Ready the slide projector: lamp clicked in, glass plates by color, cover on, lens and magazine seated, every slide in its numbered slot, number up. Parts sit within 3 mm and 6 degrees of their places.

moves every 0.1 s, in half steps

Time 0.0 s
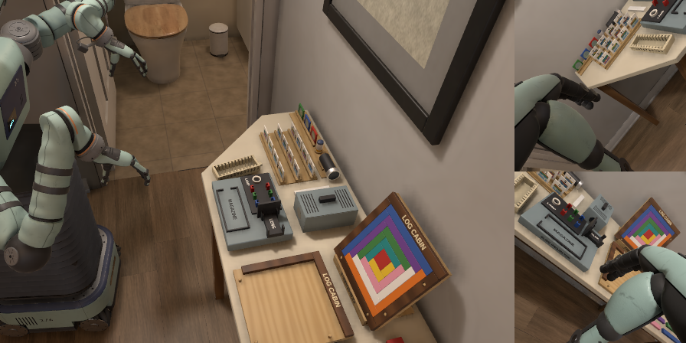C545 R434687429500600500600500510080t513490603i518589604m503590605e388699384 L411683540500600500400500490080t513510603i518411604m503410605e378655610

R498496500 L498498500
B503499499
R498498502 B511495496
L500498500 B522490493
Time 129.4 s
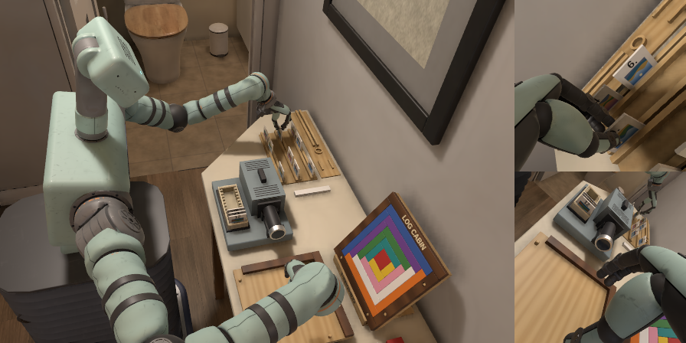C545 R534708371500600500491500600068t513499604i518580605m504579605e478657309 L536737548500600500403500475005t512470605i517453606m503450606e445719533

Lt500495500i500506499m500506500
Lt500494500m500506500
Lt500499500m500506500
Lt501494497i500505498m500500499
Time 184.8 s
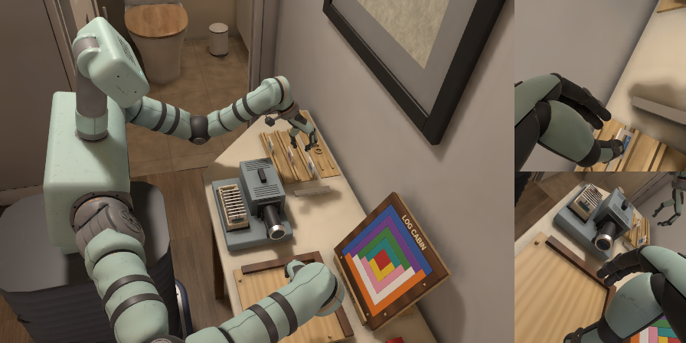C545 R534708371500600500491500600068t513499604i518580605m504579605e477657309 L549714498500600499401500516023t512479604i517443606m504443606e467713511

L539516530503464499500
L540530528501466498500
L538550527501466498500
L533566524501466498500
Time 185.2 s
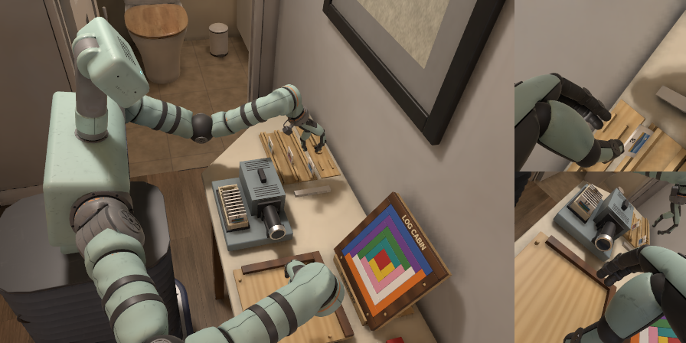C545 R534708371500600500491500600068t513499604i518580605m504579605e477657309 L558723504500600499401500490023t512479604i517443606m504443606e469710510

L519570516501470498500
L506560507501474498500
L499536502
L497510501501496498500
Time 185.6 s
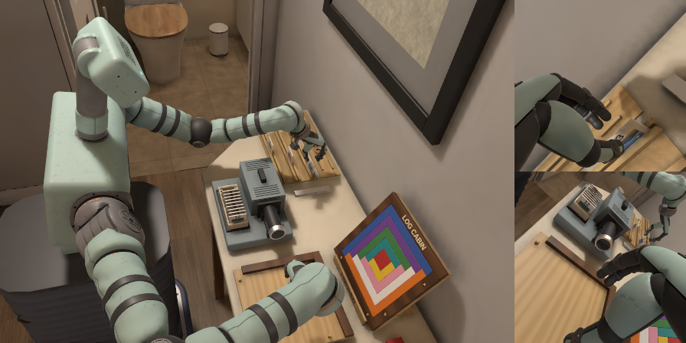C545 R534708371500600500491500600068t513499604i518580605m504579605e477657309 L561734505500600500403500475023t512479604i517443606m504443606e468713508

hold
hold
L497506501t500495501i500506500m500506500
L497514501
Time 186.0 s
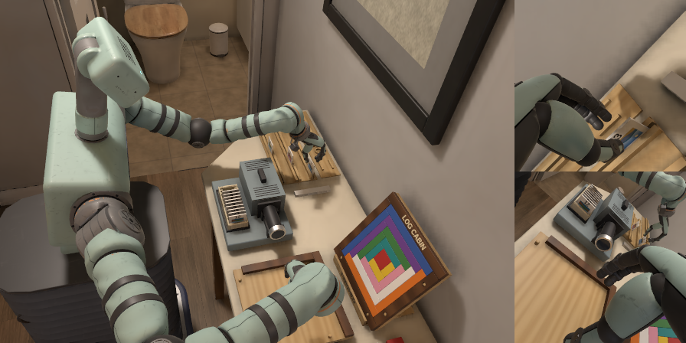C545 R534708371500600500491500600068t513499604i518580605m504579605e477657309 L561735505501600500403501475019t512477605i517445606m504446606e467714508

L495514502t500495500i500506500m500506500
L495508502t500494500i500506500m500506500
L497502501t500494500i500506500m500506500
Lt500495500i500506500m500506500
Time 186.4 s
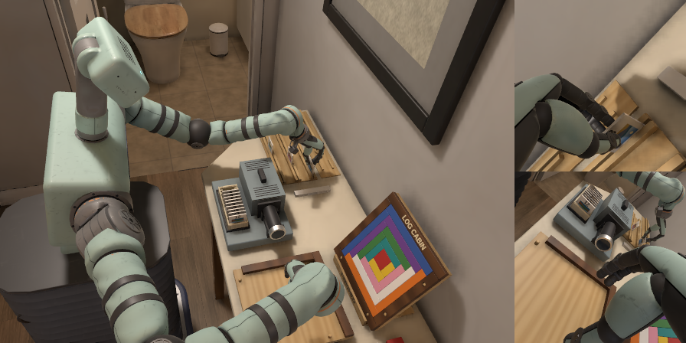C545 R534708371500600500491500600068t513499604i518580605m504579605e477657309 L560737505501600500403501475007t512472605i517452606m504452606e467715508

Lt500494499i500507499m500506499
Lt500494499
Lt500498499i500502499m500501499
L497492501t501494498i500503499m500502499
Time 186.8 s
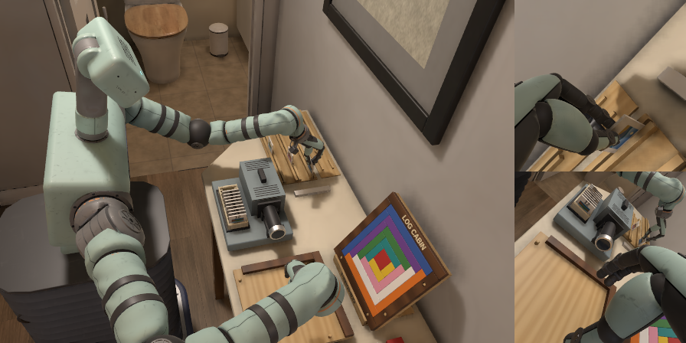C545 R534708371500600500491500600068t513499604i518580605m504579605e477657309 L560737505501600500403501475001t512469605i517456606m503456606e467715508

L497464501t501490497i500505498m500503499
L497434501m500503498
L494416499499512502500t501491497i500506498m500504498
L490406498497524501500
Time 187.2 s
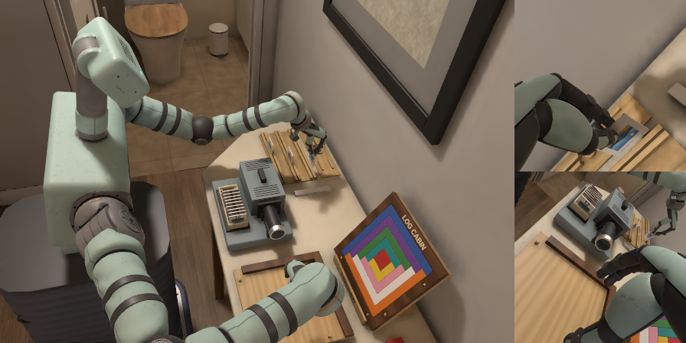C545 R534708371500600500491500600068t513499604i518580605m504579605e477657309 L560725505500600500402500478000t513468605i518456606m503456605e470711508

L480408491498530499500
L467416485498534499500
L457430478496536500500
L449446472496536500500
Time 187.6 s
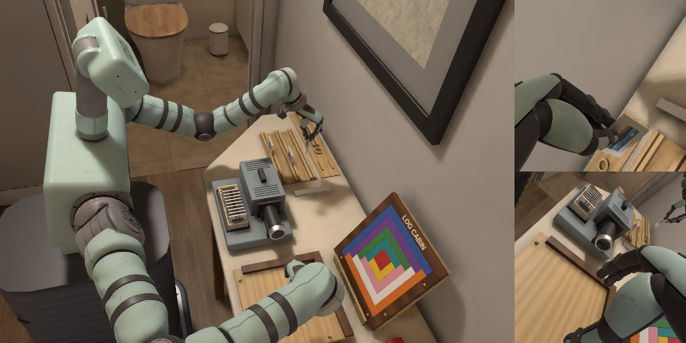C545 R534708371500600500491500600068t513499604i518580605m504579605e477657309 L553706501501600497400501507000t513468604i518456606m503456605e472707509

L449464472497536501500
L452478475496536503500
L447488471496536503500
L437492464496534500500
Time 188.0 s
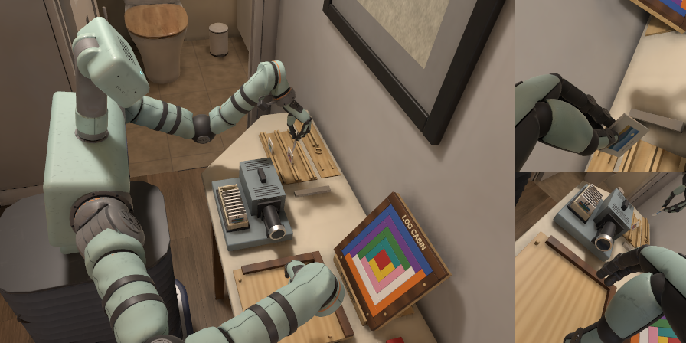C545 R534708371500600500491500600068t513499604i518580605m504579605e477657309 L542702494500600496406501533000t513468604i518456606m503456605e470710509

L427496459495534502500
L420496453495536502500e473518534
L417498452496536503500e470510550
L414500453496536503500
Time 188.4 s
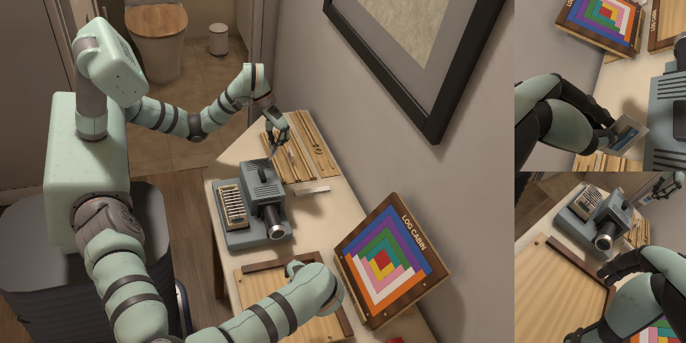C545 R534708371500600500491500600068t513499604i518580605m504579605e477657309 L525702484499600494418502557000t513468604i518456606m503456605e464714515

L417500452494536504500
L418500453494536504500e480512519
L426502456495538502500e484512510
L436506463495538502500e487512505
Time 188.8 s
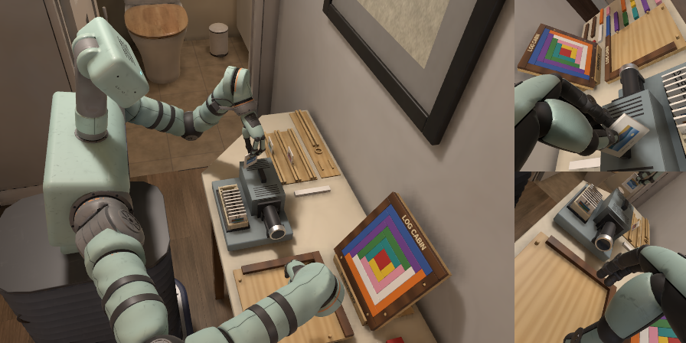C545 R534708371500600500491500600068t513499604i518580605m504579605e478657309 L508702474497600492436504577000t513468604i518456606m503456605e460717520

L446512470496536503500e486514498
L455520474496534503500
L455544474495536502500
L455566474495536502500i499507497e457548484
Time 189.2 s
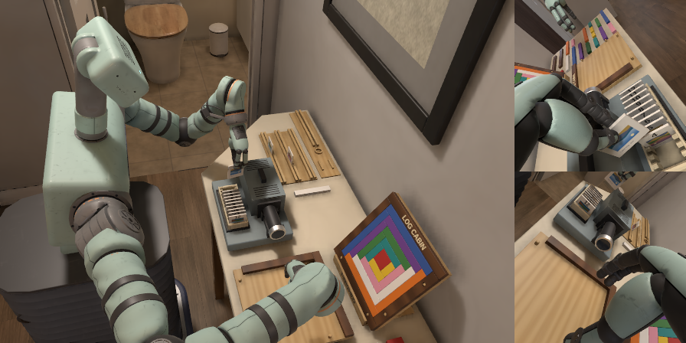C545 R534708371500600500491500600068t513499604i518580605m504579605e478657309 L498710468494599491459506591000t513468604i518456606m503456605e455722518

L468570483496530503500
L484562492497526501500
L494534499
L497508501500504500500
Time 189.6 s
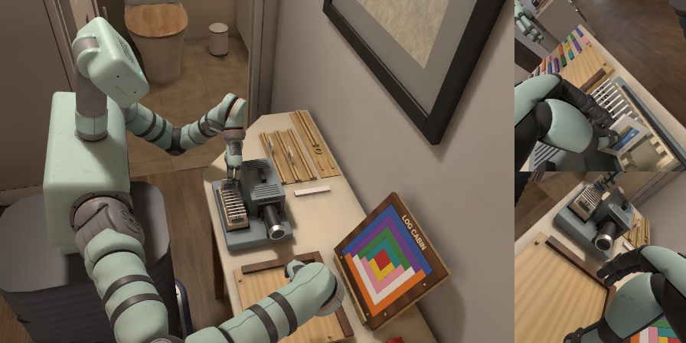C545 R534708371500600500491500600068t513499604i518580605m504579605e478657309 L495721466492599490473507596000t513468604i518457605m503456605e447729515

L497498501
hold
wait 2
L500500500502500501500
L501504498504500502500
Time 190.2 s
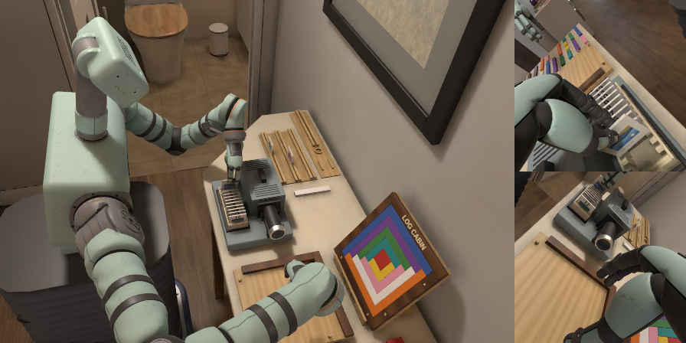C545 R534708371500600500491500600068t513499604i518580605m504579605e478657309 L496722466491599492473506596000t513468604i518457605m503456605e448729515

L498506499504500502500
L498506499
L501504503
L503502504
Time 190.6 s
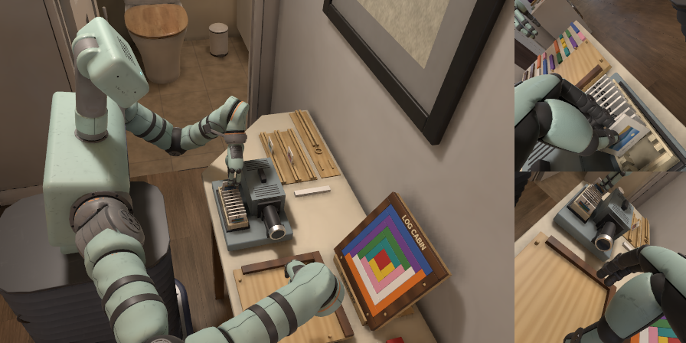C545 R534708371500600500491500600068t513499604i518580605m504579605e478657309 L496723466491599493473505596000t513468604i518457605m503456605e448729514

L499504502502500496500
L496506500502500492500
L489512499503500488500e478514494
L487514498505500485500e473518492
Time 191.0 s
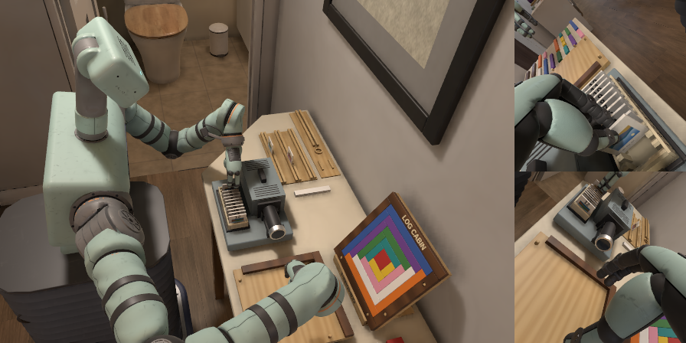C545 R534708371500600500491500600068t513499604i518580605m504579605e478657309 L495726465497600495474504596000t513468604i518457605m503456605e445731513

L489510499
L496502500500500496500
hold
hold
L497496501t500493498i499504498m501502499
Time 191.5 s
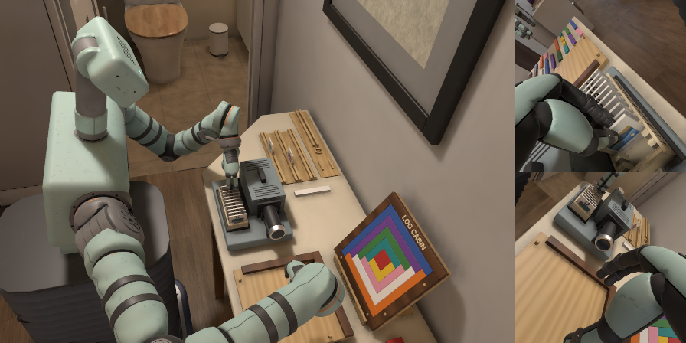C545 R534708371500600500491500600068t513499604i518580605m504579605e478657309 L495727465501600495474505596000t513468604i518457605m503456605e442733512

Lt500498500i500501500m500501500
L497494501t500501500i500499500m500499500
Lt500501500i500499500
Lt500502500i500498500m500498500
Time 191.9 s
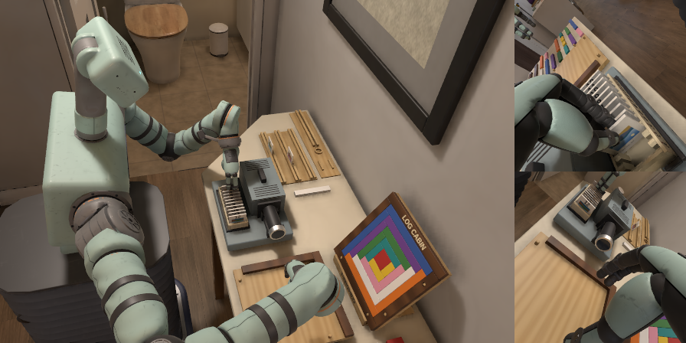C545 R534708371500600500491500600068t513499604i518580605m504579605e478657309 L495727465501600496474505596001t513470605i518456606m503455606e443733512

L498494504t500502500i500498500m500497500
L499474506500490500500t500506500i500493500m500493500
L503454512500478500500t500509500i500489500m500489500
L510452527500470500500t500507500
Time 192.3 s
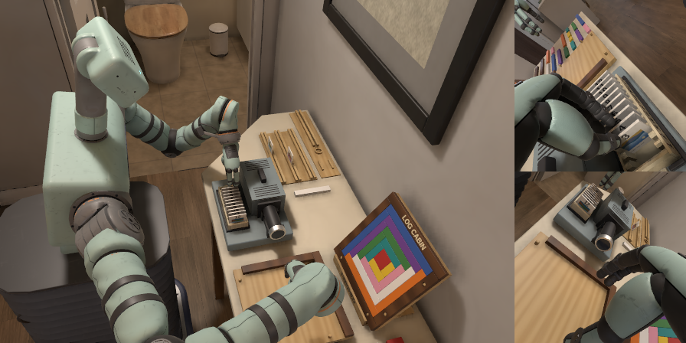C545 R534708371500600500491500600068t513499604i518580605m504579605e478657309 L495722466501600496466504594012t512475605i518450605m503449606e445730516

L517462539499466502500e512480526
L522478548499466502500e503490517
L524490553502464501500e495496515
L526496561502464501500e491498514
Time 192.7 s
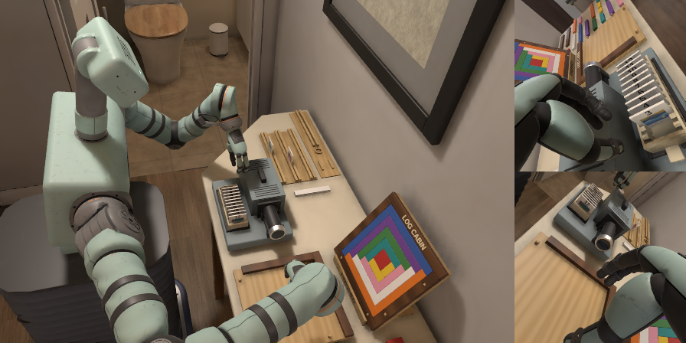C545 R534708371500600500491500600068t513499604i518580605m504579605e478657309 L500717475501600496446504584022t512478605i518444606m503443606e446727521

L532498568502464501500e492498512
L533498571500464500500e495498511
L533496571501464498500e497498507
L533496571503464499500e500496504
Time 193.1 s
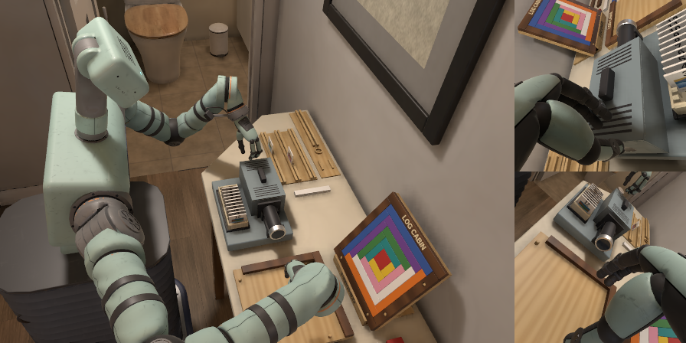C545 R534708371500600500491500600068t513499604i518580605m504579605e478657309 L508717491501600497423503563022t512479605i518443606m503443606e444727524

L533498571502464501500e504496502
L533498571502464501500e506496501
L533498571503466499500e509494500
L533498571503464499500e512492499
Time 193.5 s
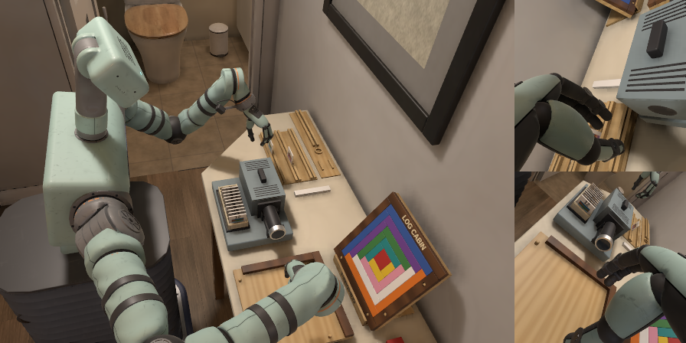C545 R534708371500600500491500600068t513499604i518580605m504579605e478657309 L516717507501600498409502540022t512479605i518443606m503443606e445725525

L531498566502464501500e512492499
L526500557502464501500e512494497
L520504547503464499500e508500493
L518512542503464499500e504504491
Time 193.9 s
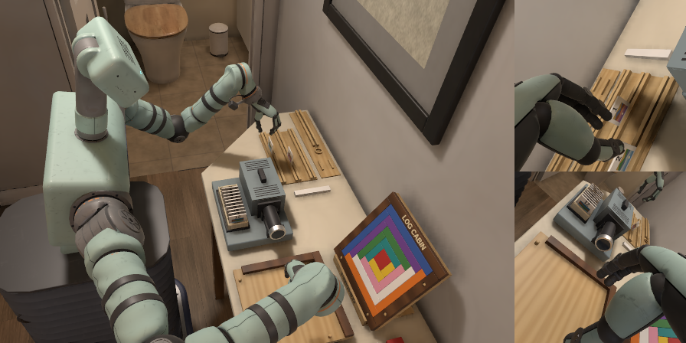C545 R534708371500600500491500600068t513499604i518580605m504579605e478657309 L522717520501600498401501514022t512479605i518443606m503443606e447724525

L519520540502464501500e502504490
L518538537502464501500
L515556534503466499500
L509560522503470499500
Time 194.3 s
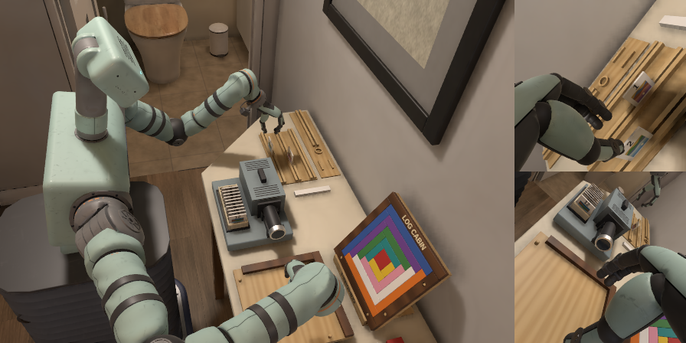C545 R534708371500600500491500600068t513499604i518580605m504579605e478657309 L526726528500600499401500487022t512479605i518443606m503443606e445726522

L504554511502474501500
L499530502502484501500
hold
L498498499501500498500
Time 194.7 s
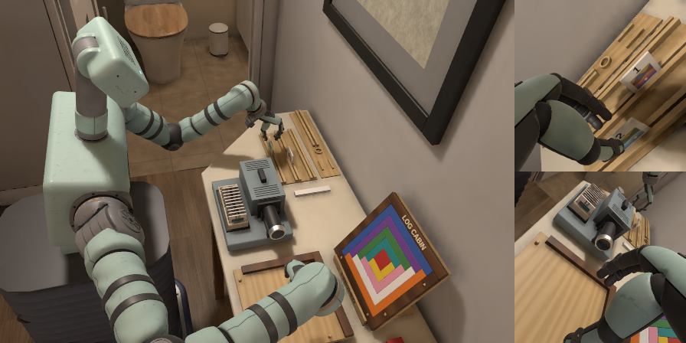C545 R534708371500600500491500600068t513499604i518580605m504579605e478657309 L527734529499600500403500474022t512479605i518443606m503443606e443729520

hold
hold
L497506501t500495500i499504500m500504500
L497516501t500493500i499506500m500506500
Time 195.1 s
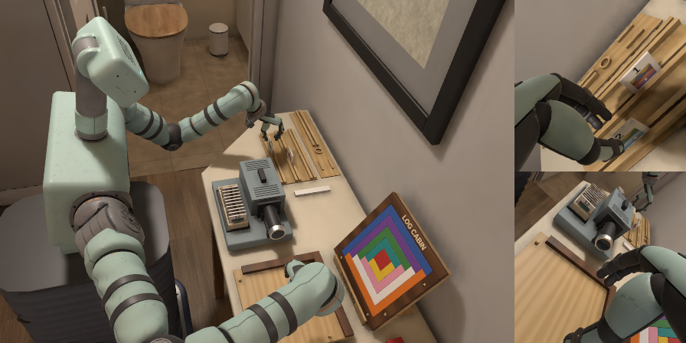C545 R534708371500600500491500600068t513499604i518580605m504579605e478657309 L527734529500600500403500475022t512479605i518443606m503443606e442729520

L497514501i500506500
L497508501t500494500i500506500m500506500
Lt500494500i500506500m500506500
Lt500494500i500506500m500506500
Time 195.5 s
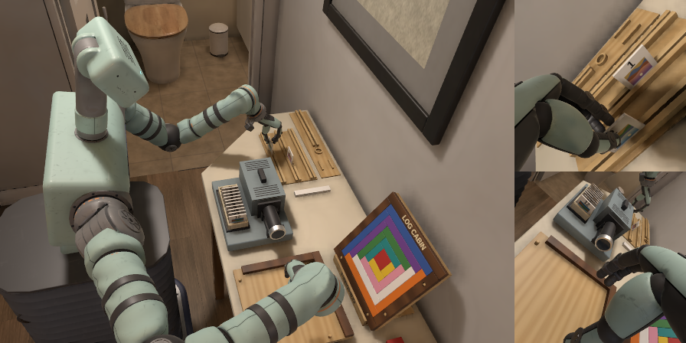C545 R534708371500600500491500600068t513499604i518580605m504579605e478657309 L527737529500600500403500475006t513470605i518451606m503451606e441730520

Lt500494499i500507499m500506499
L497498501t500497499i500504499m500502499
Lt501494497i500504498m501502498
L497492501t501490496i499505497m501502498
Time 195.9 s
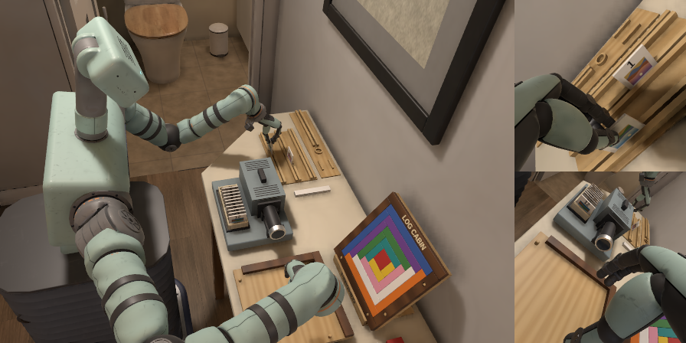C545 R534708371500600500491500600068t513499604i518580605m504579605e478657309 L527737529500600500403500475000t513468605i518455606m503455605e441730520

L497466501i499505498
L498436499498502499500
L497420496498514499500
L494416493497526501500t501492498i500506498m500503499
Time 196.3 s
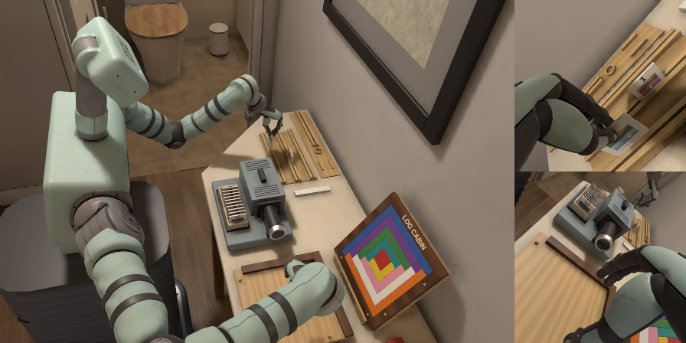C545 R534708371500600500491500600068t513499604i518580605m504579605e478657309 L527728529500600500403500477000t513466604i517455605m504454605e446727521

L489418486497532501500
L483424474497534501500
L478438463496534500500
L474452457496534500500
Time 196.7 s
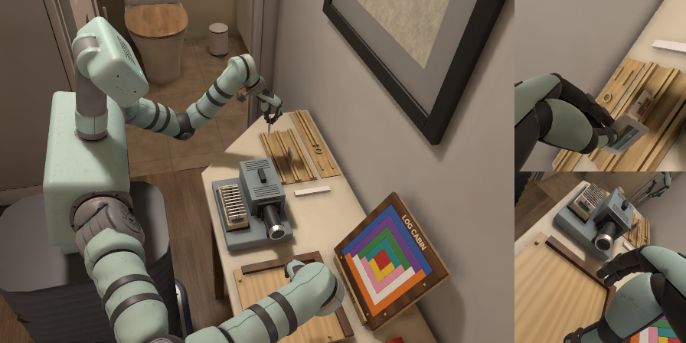C545 R534708371500600500491500600068t513499604i518580605m504579605e478657309 L524710523500600498400500504000t513466605i518455605m504454605e452720525

L473468459496536500500
L474480461496536500500e492486527
L473488454496536500500e491490524
L468492445496536500500e492496512
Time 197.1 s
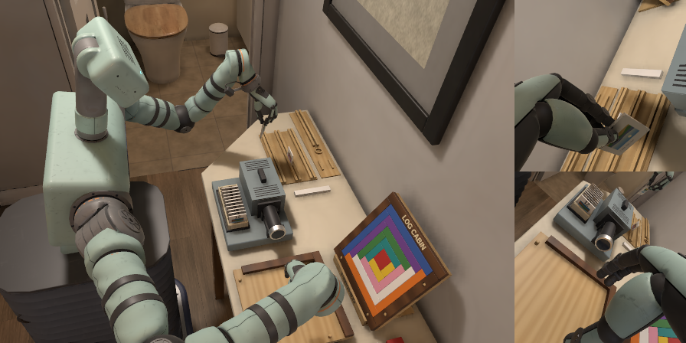C545 R534708371500600500491500600068t513499604i518580605m504579605e478657309 L519705514499600496405501531000t513466605i518455605m504454605e451717530

L464496436495536502500e495502502
L460498430495534502500
L457500427496534500500
L458498425496536500500
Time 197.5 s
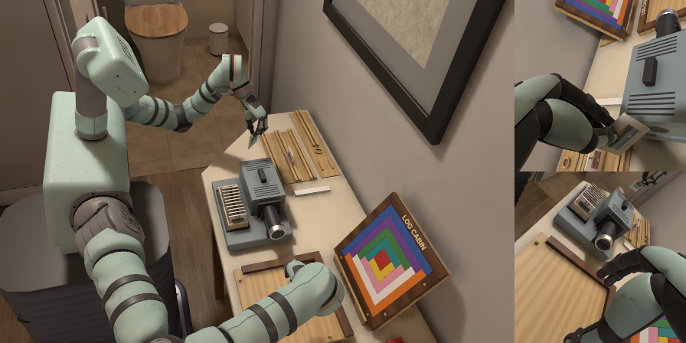C545 R534708371500600500491500600068t513499604i518580605m504579605e478657309 L511705499498600494416502554000t513466605i518455605m504454605e450718530

L458498425495536502500e507508486
L459500428495536502500
L463500434496536500500
L466502440496536500500
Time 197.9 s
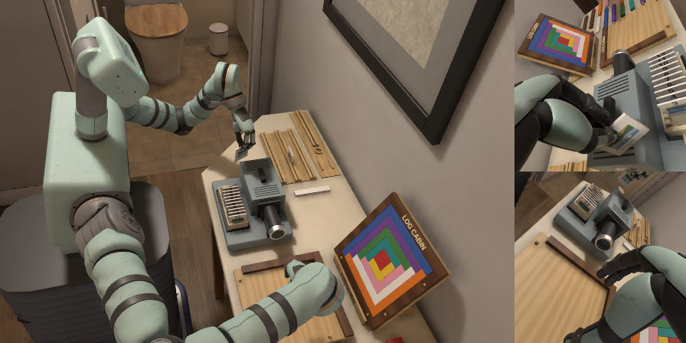C545 R534708371500600500491500600068t513499604i518580605m504579605e478657309 L503705485496600493431503573000t513466605i518455605m504454605e451719528

L471506449495536502500
L477514460495536502500e505518471
L477534460496534500500e492534461
L477556460496534500500e478538467
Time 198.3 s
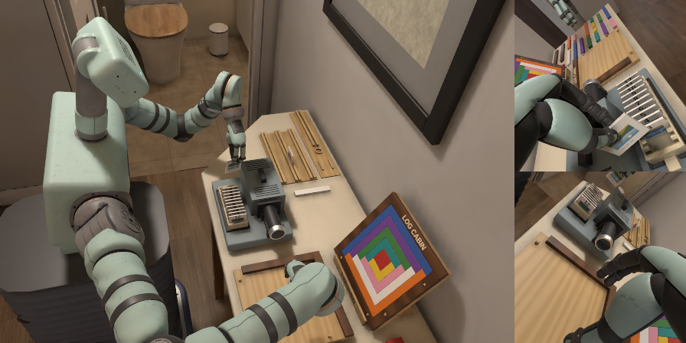C545 R534708371500600500491500600068t513499604i518580605m504579605e478657309 L498708474494599491453505588000t513466605i518455605m504454605e451723522

L482560472496532500500
L490554489497524501500
L495532497498514499500
hold
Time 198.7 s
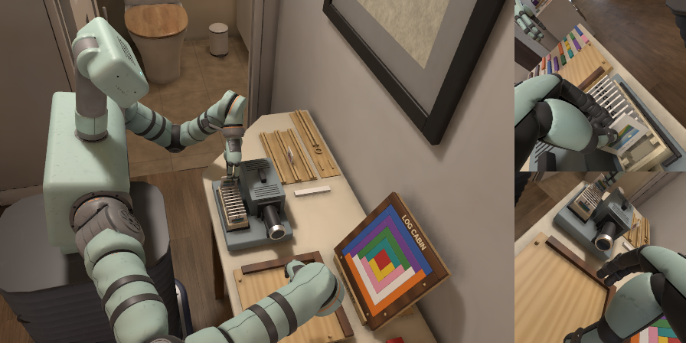C545 R534708371500600500491500600068t513499604i518580605m504579605e478657309 L495721469492599490474507596000t513466605i518455605m504454605e446729517

L497498501500500500500
hold
hold
L497498501502500501500
L499502502503500504500
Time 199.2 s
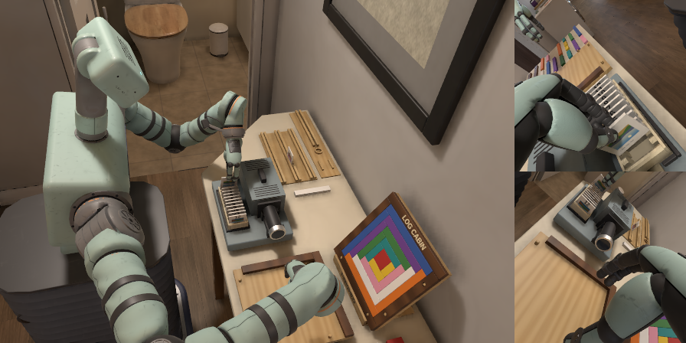C545 R534708371500600500491500600068t513499604i518580605m504579605e478657309 L495721469491599491474506596000t513466605i518455605m504454605e446729517

L499504502
L499504502
L502504501
L504502502
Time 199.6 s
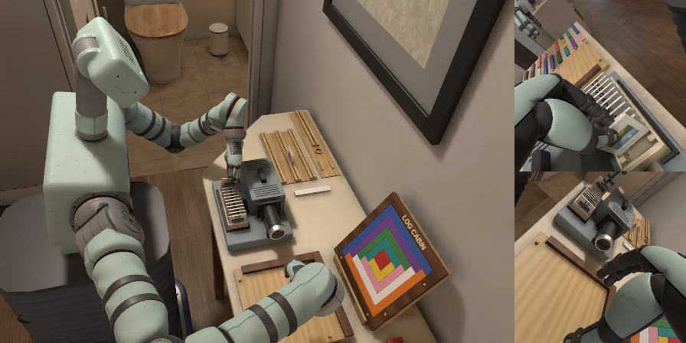C545 R534708371500600500491500600068t513499604i518580605m504579605e478657309 L495723469490599492474505596000t513466605i518455605m504454605e446729517

L499504502502498496500
L493508501502498492500
L489512499502500486500
L487514498505500485500e474518490
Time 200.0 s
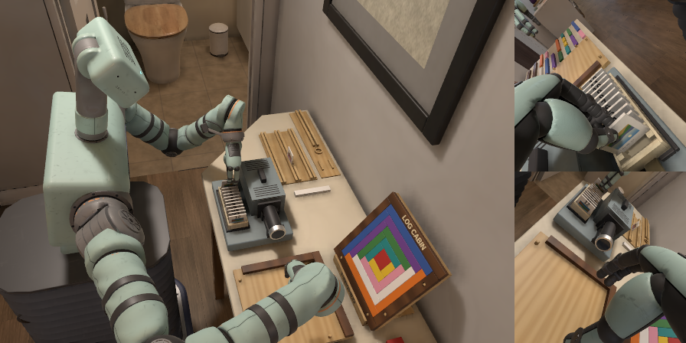C545 R534708371500600500491500600068t513499604i518580605m504579605e478657309 L495725469496600493473506596000t513466605i518455605m504454605e443732515

L491510500503500488500e483510499
L495502502e494504499
hold
hold
